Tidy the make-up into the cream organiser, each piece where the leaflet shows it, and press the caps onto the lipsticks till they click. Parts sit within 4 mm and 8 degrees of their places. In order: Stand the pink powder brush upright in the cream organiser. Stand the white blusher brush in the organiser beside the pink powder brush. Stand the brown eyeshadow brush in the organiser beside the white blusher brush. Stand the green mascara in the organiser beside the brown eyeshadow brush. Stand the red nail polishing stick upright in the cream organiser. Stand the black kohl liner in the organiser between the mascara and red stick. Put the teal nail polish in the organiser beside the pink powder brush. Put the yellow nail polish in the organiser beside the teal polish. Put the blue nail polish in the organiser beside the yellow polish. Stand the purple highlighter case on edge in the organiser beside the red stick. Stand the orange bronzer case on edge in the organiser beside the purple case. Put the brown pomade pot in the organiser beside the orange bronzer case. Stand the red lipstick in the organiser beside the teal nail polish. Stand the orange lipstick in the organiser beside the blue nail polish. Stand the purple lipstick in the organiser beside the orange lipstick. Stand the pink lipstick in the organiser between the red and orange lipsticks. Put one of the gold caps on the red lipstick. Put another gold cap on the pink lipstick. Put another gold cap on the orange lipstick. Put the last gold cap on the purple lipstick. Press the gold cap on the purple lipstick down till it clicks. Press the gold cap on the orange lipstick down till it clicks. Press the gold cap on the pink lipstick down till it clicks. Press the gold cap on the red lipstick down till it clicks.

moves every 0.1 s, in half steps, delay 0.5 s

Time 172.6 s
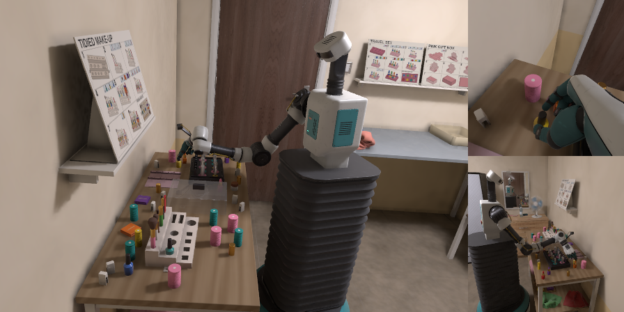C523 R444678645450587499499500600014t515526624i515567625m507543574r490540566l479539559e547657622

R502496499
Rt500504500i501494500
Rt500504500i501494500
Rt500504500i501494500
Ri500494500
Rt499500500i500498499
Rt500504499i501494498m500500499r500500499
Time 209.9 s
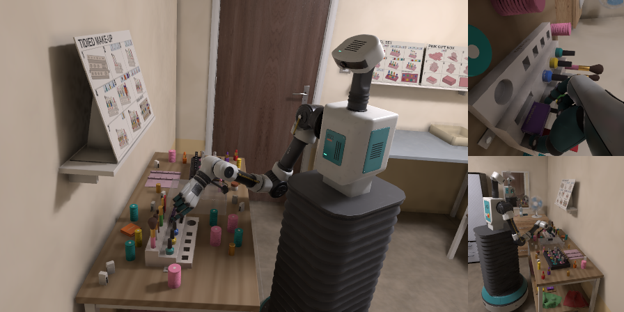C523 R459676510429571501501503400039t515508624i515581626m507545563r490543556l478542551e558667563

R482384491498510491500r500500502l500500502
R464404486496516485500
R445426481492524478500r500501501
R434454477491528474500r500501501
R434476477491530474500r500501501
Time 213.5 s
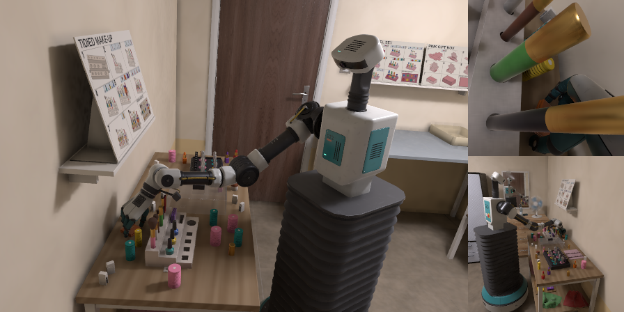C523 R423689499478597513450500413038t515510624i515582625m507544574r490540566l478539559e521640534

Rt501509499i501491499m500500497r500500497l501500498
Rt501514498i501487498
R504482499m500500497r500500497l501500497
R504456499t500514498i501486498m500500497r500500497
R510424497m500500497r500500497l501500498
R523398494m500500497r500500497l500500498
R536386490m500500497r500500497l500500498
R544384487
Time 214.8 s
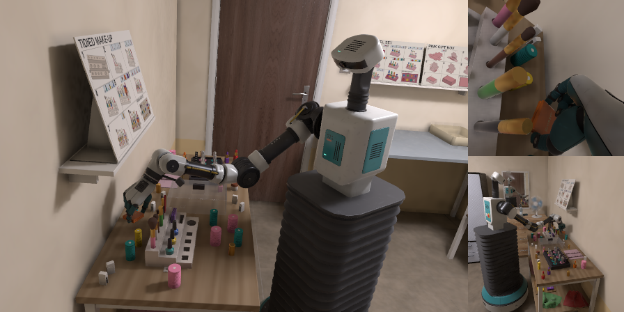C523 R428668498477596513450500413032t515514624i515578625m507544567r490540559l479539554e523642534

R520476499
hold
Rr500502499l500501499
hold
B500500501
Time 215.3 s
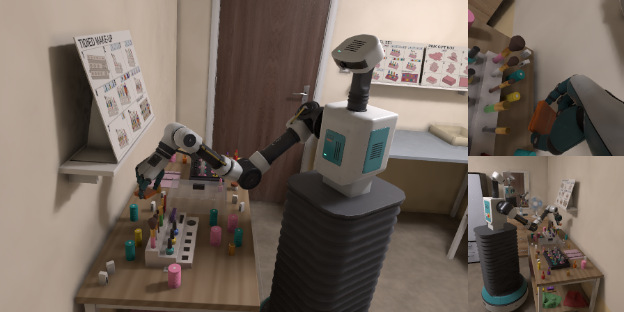C523 R439647497477596513450500413032t515514624i515578625m507544563r490541557l478541552e524642531

B496500508
B489499520
B481498535
B473498550
B467497561
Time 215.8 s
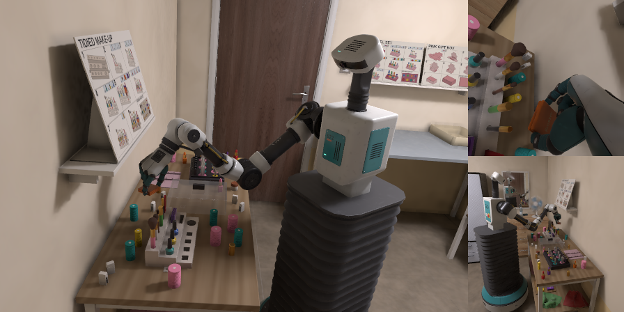C523 R441644497478597513451500413032t515514624i515578625m507545562r490543556l478542551e524641531

B463496570
B461495575
B460495576
B460495575
B463496571
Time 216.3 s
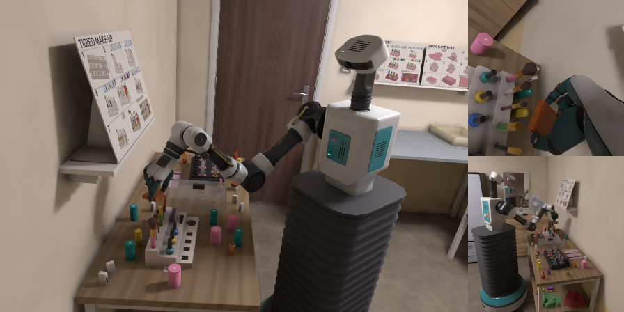C523 R449644485477597511459500409032t515514624i515578625m507545562r490543556l478542551e529642527

B467497563
B473498551
B480498538
B487499524
hold
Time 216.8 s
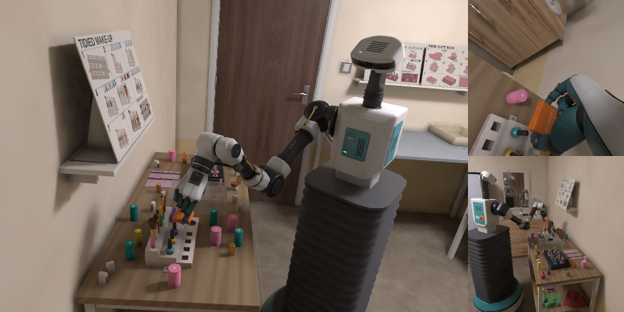C523 R482644455474597504487501401032t515514624i515578625m507545562r490543556l478542551e548641517

hold
hold
hold
R505494503
hold
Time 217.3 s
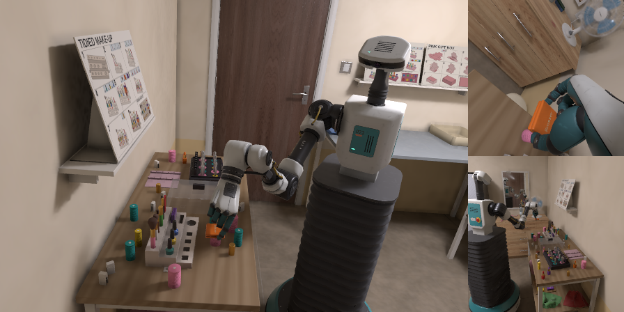C523 R502644444474597500501500400032t515514624i515578625m507545562r490543556l478542551e556641514

hold
hold
hold
hold
R498518501
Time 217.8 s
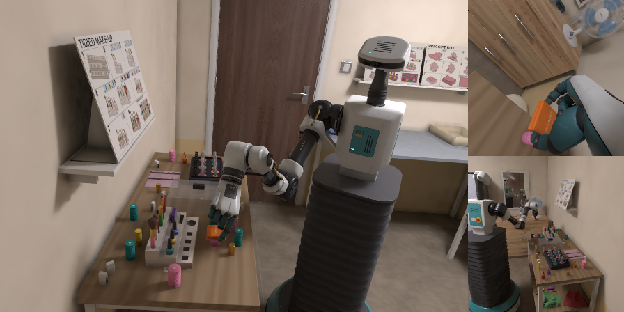C523 R502644443474597500501500400032t515514624i515578625m507545562r490543556l478542551e556641514

R491542502
R484572503500498500500
R480584504
R478596505
R477598504498498501500
R478598502
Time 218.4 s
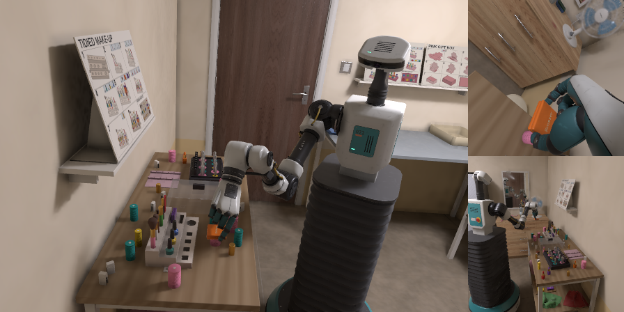C523 R501647443474597500501501400032t515514624i515578625m507545562r490543556l478542551e556643516

R480592504
R484576503
R488558502
R494528502498498501500
R498508501
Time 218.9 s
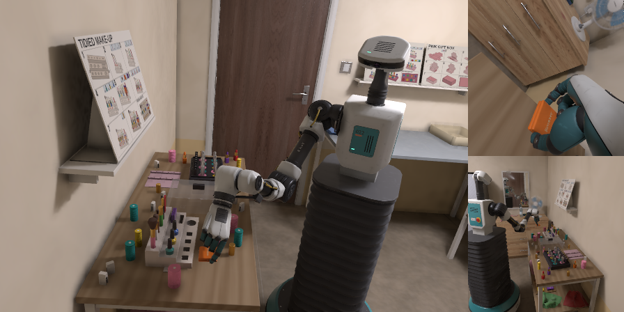C523 R495670444474597499503500400032t515514624i515578625m507545562r490543556l478542551e556648523

hold
hold
R504494499
hold
hold
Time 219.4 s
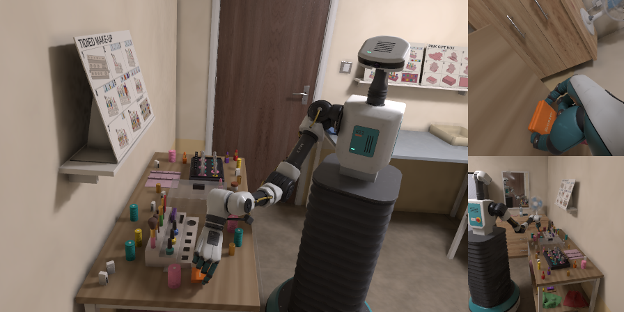C523 R491686444474597499504500400032t515514624i515578625m507545562r490543556l478542551e556649525

R503494500
R504494499
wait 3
R501498502
R501502502500500503500
R503506503
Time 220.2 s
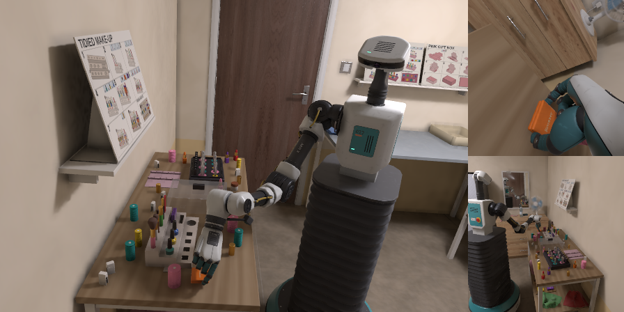C523 R492685444474596499504500400032t515514624i515578625m507545562r490543556l478542551e556649525

R504510502498502504500
R503508500
R503508500
R503508500
R504508502
R503504503
R503496500
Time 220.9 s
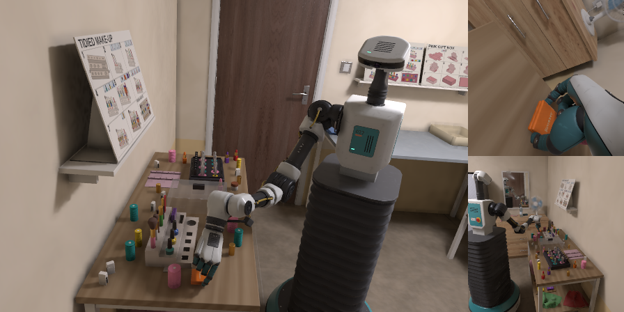C523 R492687444472596498503499400032t515514624i515578625m507545562r490543556l478542551e557650525

hold
hold
R501496502
hold
hold
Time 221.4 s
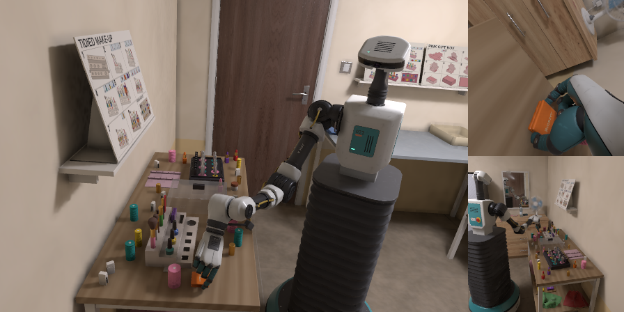C523 R492689444472596498503499400032t514514624i515578625m507545562r490543556l478542551e557651525

Rt501511499i502488498
Rt500505500i501495500
Rt500499500i500501500
Rt500497500i499503500
Rt500496500i499505500
Rt501494500i500507500m500499504r500498504l500498503
Rt500496500i500505500m500498507r500499504l500499503
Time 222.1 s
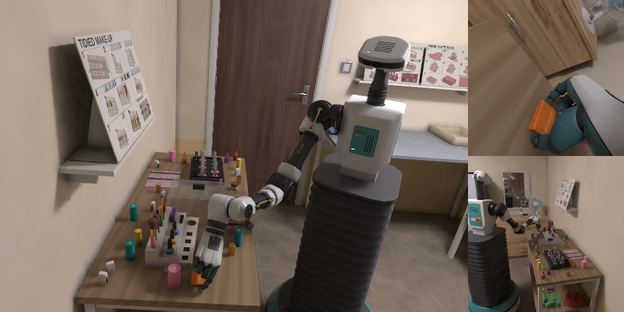C523 R492689444472596498503499400033t514514624i515578625m507545562r490543556l478542551e557651525

Rt501497500m500498508r500498507l500499503
R503494500m500500507l501499505
R503474500t500501500m500501505r500500504l501499503
R503450500501500502500i500499500r500500502l500500503
R504448502500500513500r500500502l500500502
R508464501500500528500t500501500
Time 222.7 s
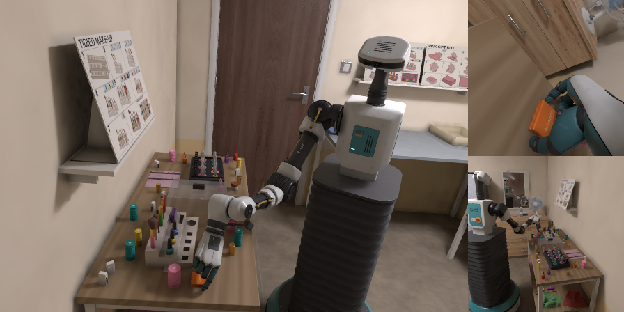C523 R492689444472596498503499400042t515507624i515586626m507543567r490542559l478541553e557651525

R513486503501498538500r500500502
R513492500501498541500r500499501
R511500501499500540500l501499501
R511500501499500540500
R510500502500500534500
